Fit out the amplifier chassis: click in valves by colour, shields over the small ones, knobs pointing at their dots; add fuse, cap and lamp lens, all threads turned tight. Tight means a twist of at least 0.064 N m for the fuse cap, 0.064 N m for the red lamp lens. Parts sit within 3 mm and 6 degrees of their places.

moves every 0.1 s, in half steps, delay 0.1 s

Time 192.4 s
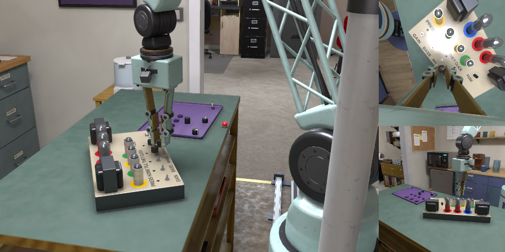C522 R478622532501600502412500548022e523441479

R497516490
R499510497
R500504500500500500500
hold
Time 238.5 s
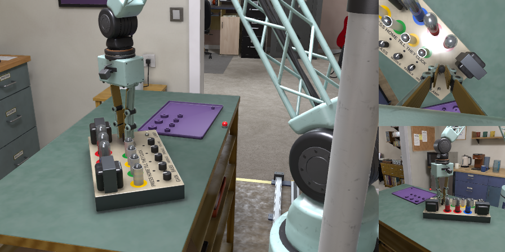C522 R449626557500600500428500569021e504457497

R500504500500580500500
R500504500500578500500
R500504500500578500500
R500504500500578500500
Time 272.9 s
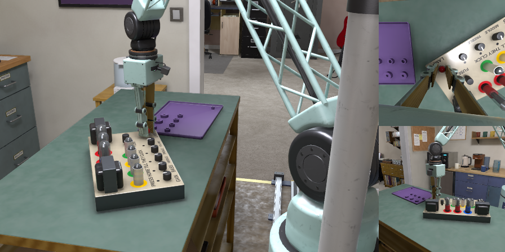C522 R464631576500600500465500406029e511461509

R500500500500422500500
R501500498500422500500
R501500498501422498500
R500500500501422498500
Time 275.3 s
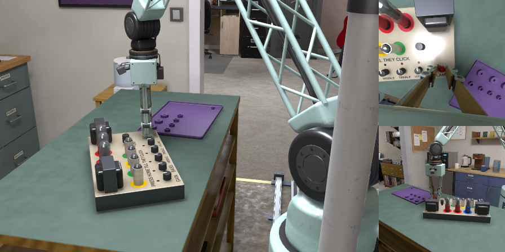C522 R464631576500600500492500600029e511461509

R500500500500500500488
hold
hold
hold
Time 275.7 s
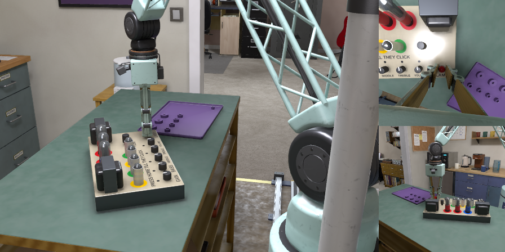C522 R464631576500600500490500599022e511461509

R500500500500502500500
R500500500500526500493
R500500500500558500504
R500500500500574500500
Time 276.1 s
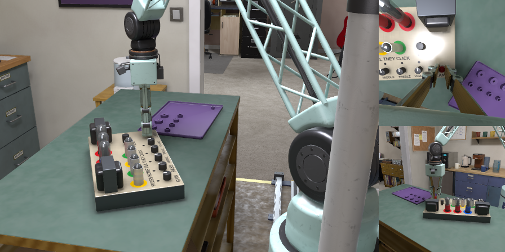C522 R464631576500600500498500600021e511461509

R500500500500578500500
R500500500500578500500
R500500500499578502500
R500500500499578502500
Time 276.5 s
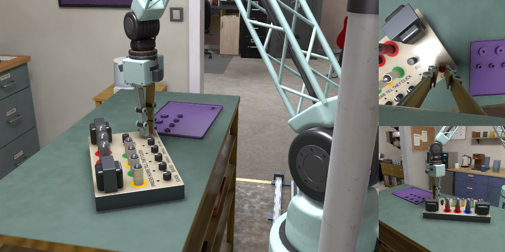C522 R464631576500600500548499588021e511461509

R500500500500578500500
R498500499500580500500
R498500499500580500500
R500500500499578502500
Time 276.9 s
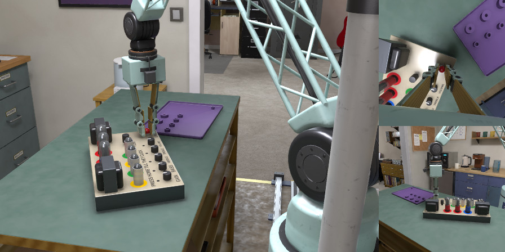C522 R464631576500600501592499538021e511461509

R500500500500578500500
R500500500500580500500
R498500499500578500500
R500500500499578502500
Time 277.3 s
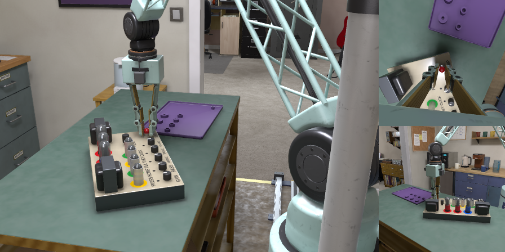C522 R464631576501600500598499478021e511461509

R500500500499578502500
R500500500500578500500
R500500500500580500500
R500500500500580500500
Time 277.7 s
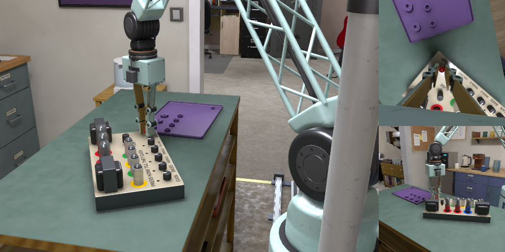C522 R464631576500600500568500427021e511461509

R500500500499578502500
R500500500500578500500
R500498500500578500500
R500498500500578500500
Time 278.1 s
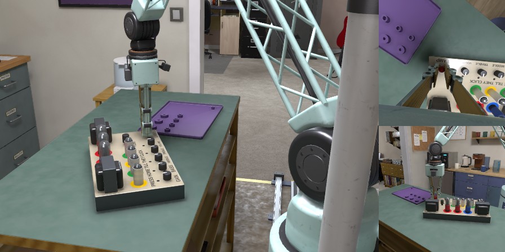C522 R464631576500600500513500401021e511461509

R500498500500578500500
R500498500500580500500
R500498500500580500500
R500498500502566501500
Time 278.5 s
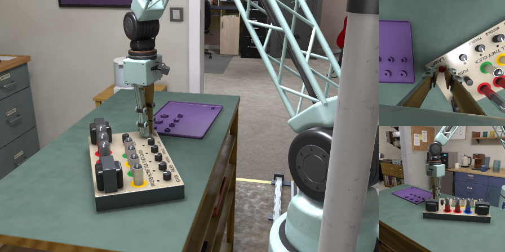C522 R464631576500600500454500411021e511461510

R500498500500534500500
hold
hold
hold
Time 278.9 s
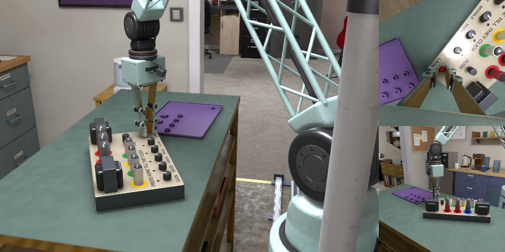C522 R464631576500600500430500429021e511461510

hold
hold
R500496500
hold
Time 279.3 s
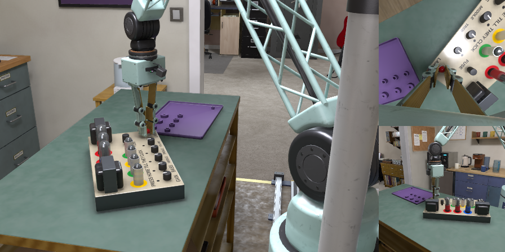C522 R464631576500600500430500429021e511461510

hold
R500496500500500500510
R500496500500500500508
hold
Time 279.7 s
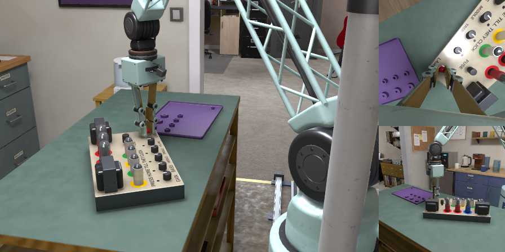C522 R464631576500600500430500429021e511461510

hold
R500502500500488500500
R500500500500458500500
R498500499500432500500
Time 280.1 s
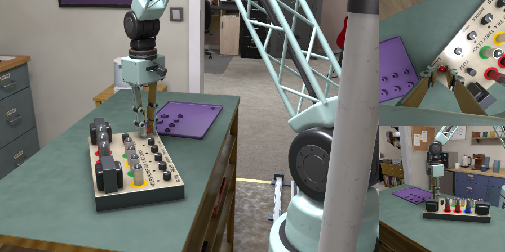C522 R464631576500600500436500423029e511461509

R498500499500422500500
R500500500500420500500
R500500500500420500500
R501500498500422500500
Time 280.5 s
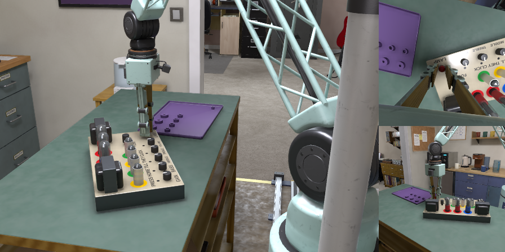C522 R464631576500600500490500400029e511461509

R501500498500422500500
R500500500500422500500
R500500500500422500500
R500500500500422500500
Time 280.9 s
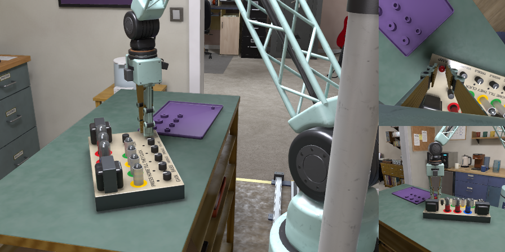C522 R464631576500600500549500413029e511461509

R500500500500420500500
R500500500500420500500
R501500498500422500500
R503500499500422500500
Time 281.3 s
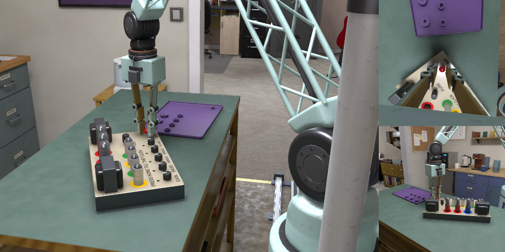C522 R464631576500600500590500457029e511461509

R502500501500422500500
R500500500500422500500
R500500500501422498500
R500500500501420498500
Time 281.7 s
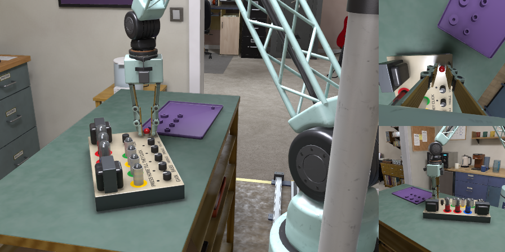C522 R464631576500600500599500516029e511461509

R500500500500422500500
R502500501500422500500
R502500501500422500500
R500500500500422500500
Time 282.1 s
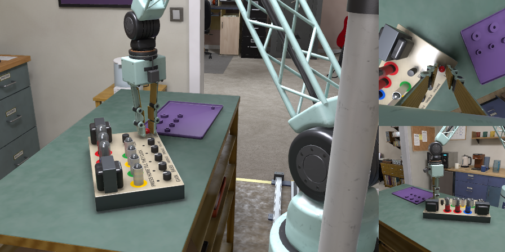C522 R464631576500600500572500569029e511461509

R500500500500422500500
R500500500500420500500
R499500502500420500500
R499500502500426500500
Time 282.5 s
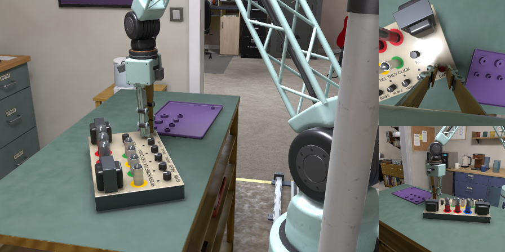C522 R464631576500600500519500598029e511461509

R500500500500454500500
R500500500500484500500
R500500500
R500500500500500500488
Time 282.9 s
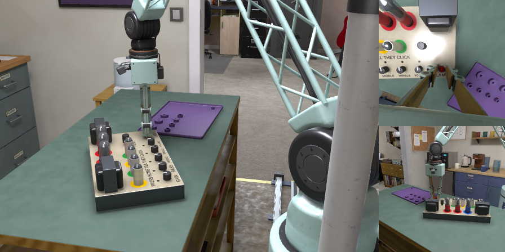C522 R464631576500600500490500600029e511461509

hold
hold
hold
R500500500500504500500
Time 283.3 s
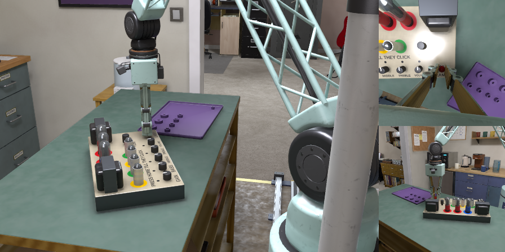C522 R464631576500600500490500600021e511461509

R500500500500532500493
R500500500500562500504
R500500500500576500500
R500500500500578500500
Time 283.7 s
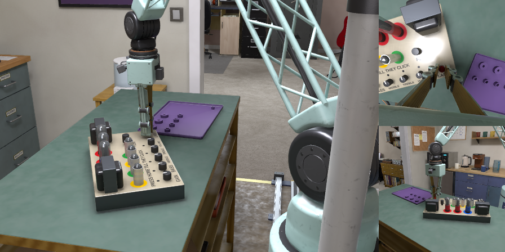C522 R464631576500600500522500598021e511461509

R500500500500578500500
R500500500500578500500
R500500500500580500500
R500500500500580500500
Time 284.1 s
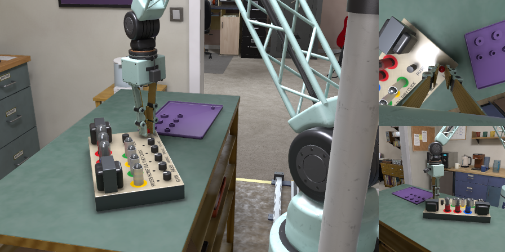C522 R464631576500600500574500568021e511461509

R500500500500578500500
R498500499500578500500
R498500499500578500500
R500500500500578500500
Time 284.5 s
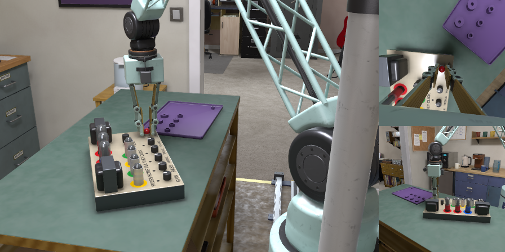C522 R464631576501600500599499513021e511461509

R500500500499578502500
R500500500500578500500
R498500499500580500500
R498500499500578500500
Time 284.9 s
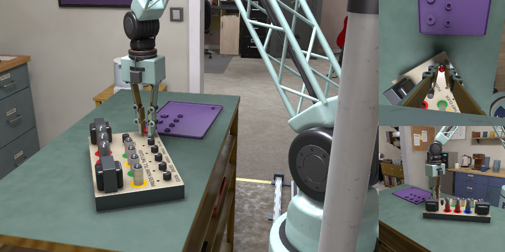C522 R464631576501600500589499454021e511461509

R500500500501578503500
R500500500499578502500
R499500502500578500500
R499500502500580500500
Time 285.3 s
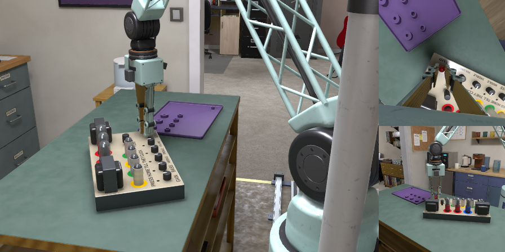C522 R464631576500600500554500416021e511461509

R500498500502580501500
R500498500499578502500
R500498500500578500500
R500498500500578500500
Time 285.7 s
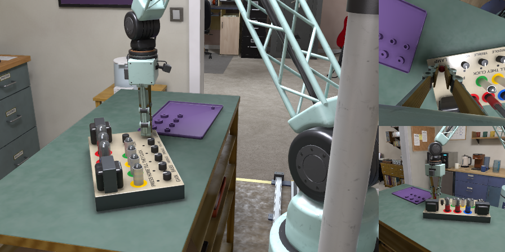C522 R464631576500600500488500401021e511461509

R500498500500578500500
R500498500499580502500
R500498500500560500500
R500498500500528500500
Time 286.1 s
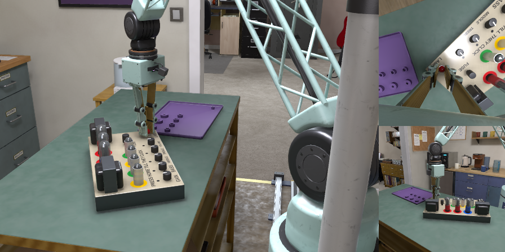C522 R464631576500600500439500421021e511461509

hold
hold
R500498500500500500510
R500498500500500500508
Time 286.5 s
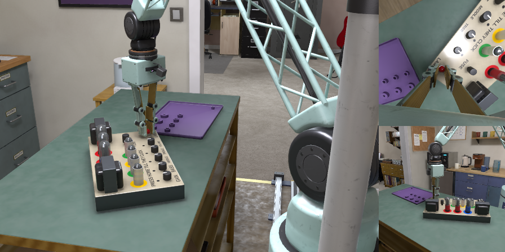C522 R464631576500600500429500429021e511461509

hold
hold
R500500500500494500500
R500500500500466500500
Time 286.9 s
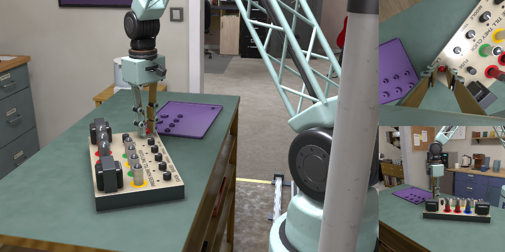C522 R464631576500600500429500429029e511461509

R500500500500436500500
R500502500500422500500
R498500499500422500500
R498500499500422500500
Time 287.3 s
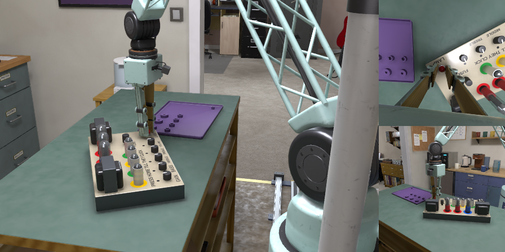C522 R464631576500600500471500404029e511461509

R501500498500422500500
R501500498500422500500
R500500500501420498500
R500500500501420498500
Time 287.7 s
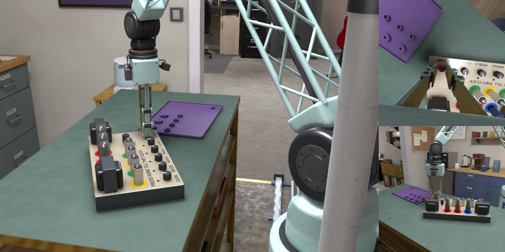C522 R464631576499600500523500403029e511461509

R500500500500422500500
R502500501500422500500
R500500500500422500500
R501500498500422500500
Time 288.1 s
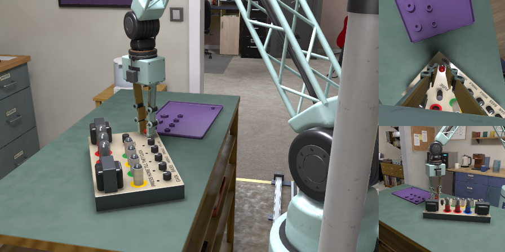C522 R464631576500600500580500440029e511461509

R501500498500422500500
R500500500500422500500
R500500500500420500500
R502500501501420498500
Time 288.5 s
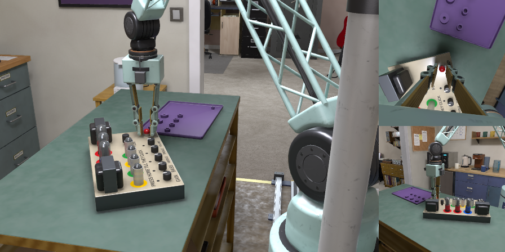C522 R464631576500600500600500496029e511461509

R502500501501422498500
R500500500500422500500
R500500500500422500500
R500500500500422500500
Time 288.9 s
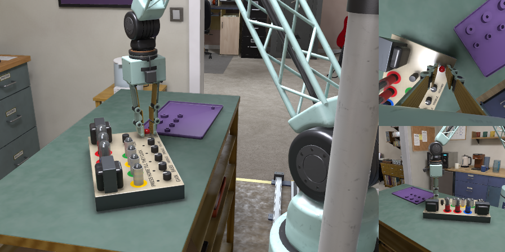C522 R464631576500600500584500554029e511461509

R500500500500422500500
R502500501500422500500
R500500500500422500500
R500500500500422500500
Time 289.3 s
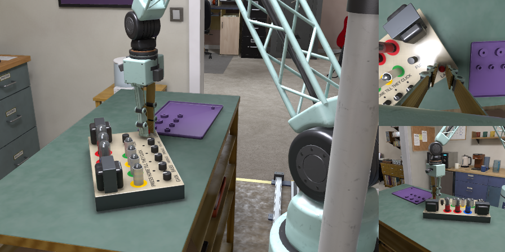C522 R464631576500600500538500592029e511461509

R500500500501422498500
R499500502501442498500
R499500502500474500500
hold
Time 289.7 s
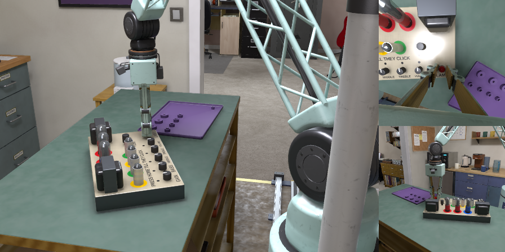C522 R464631576500600500490500600029e511461509

R500500500500502500488
hold
hold
hold
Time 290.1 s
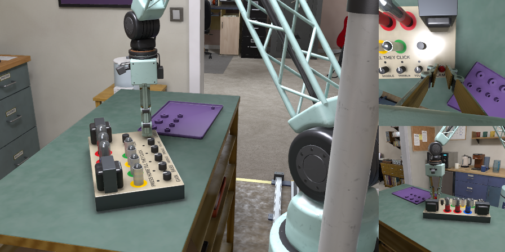C522 R464631576500600500490500600022e511461509

hold
R500500500500520500500
R500500500500554500493
R500500500500574500504
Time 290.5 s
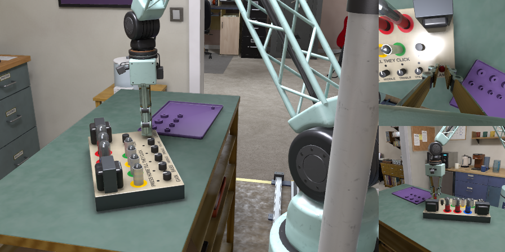C522 R464631576500600500497500600021e511461509

R500500500500578500500
R500500500499578502500
R500500500499578502500
R500500500500580500500
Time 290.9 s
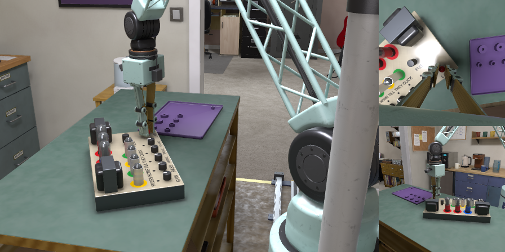C522 R464631576500600500559500581021e511461509

R498500499501580498500
R498500499500578500500
R500500500499578502500
R500500500499578502500
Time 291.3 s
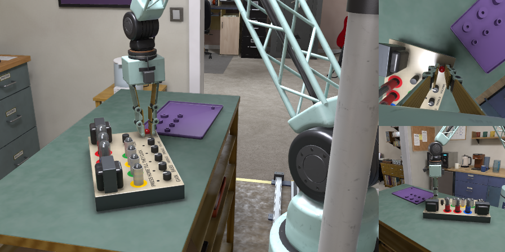C522 R464631576500600501595499533021e511461509

R501500498500578500500
R498500499500580500500
R498500499499580502500
R498500499499578502500
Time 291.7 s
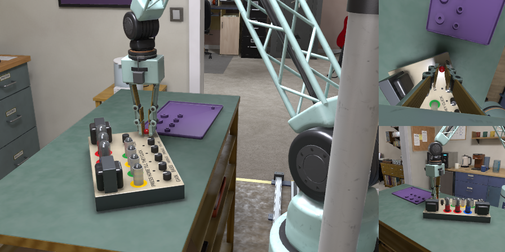C522 R464631576501600500596499472021e511461509

R498500499499578502500
R498498499499578502500
R498498499499578502500
R498498499500578500500
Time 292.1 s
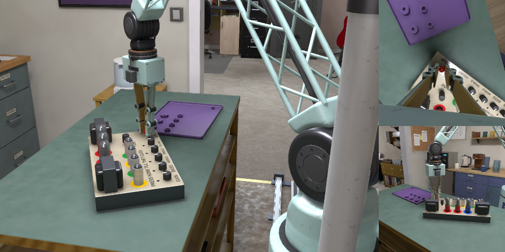C522 R464631576500600500563500423021e511461509

R498498499500580500500
R498498499501580503500
R498498499501578503500
R497498501499578502500
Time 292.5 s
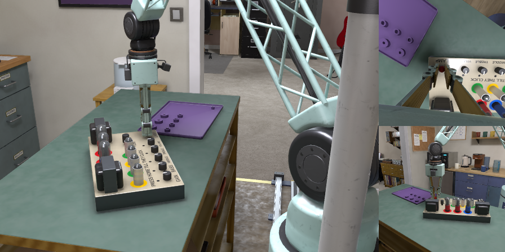C522 R464631576500600500507500400021e511461509

R497498501500580500500
R497498501500580500500
R497498501499578502500
R499498502499568502500
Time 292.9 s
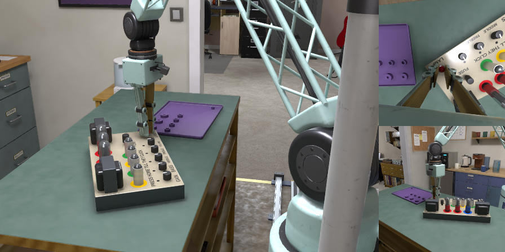C522 R464631576501600500449500414021e511461509

R499498502502538501500
hold
R500498500500504500500
hold
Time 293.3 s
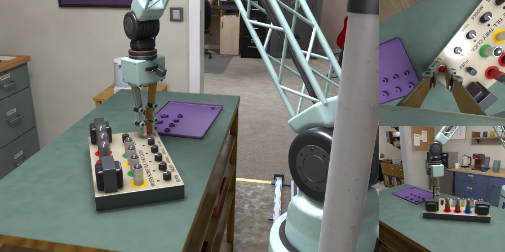C522 R464631576500600500430500428021e511461509

R500498500500502500500
R500498500502502501510
hold
hold
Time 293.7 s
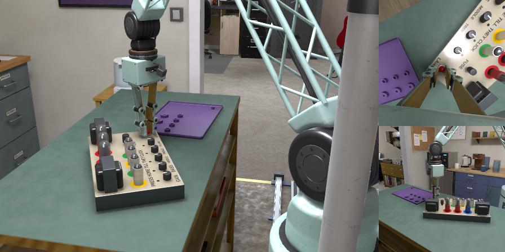C522 R464631576500600500430500429021e511461509

hold
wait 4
R500502500
hold
hold
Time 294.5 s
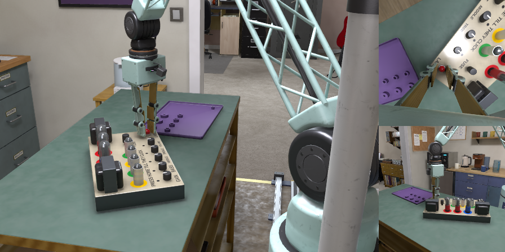C522 R464631576500600500429500429031e511461509

hold
R500490500
R500476500
R500456500
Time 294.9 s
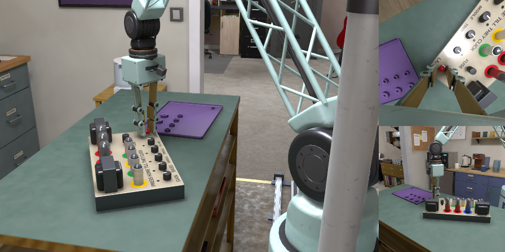C522 R464630576500600500429500429031e511461509

R500442500500500500529
R501430498
R500426500
R500430500
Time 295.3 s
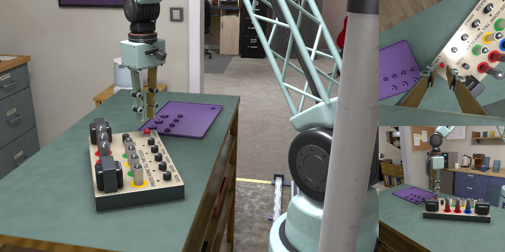C522 R464616576499600501429500429038e515455503

R500442500
R500460500
R497474501
R497488501
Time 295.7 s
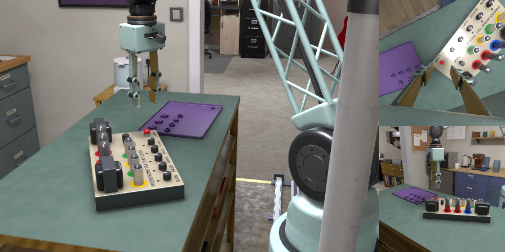C522 R464604576499600501429500429060e519451498

hold
hold
hold
hold
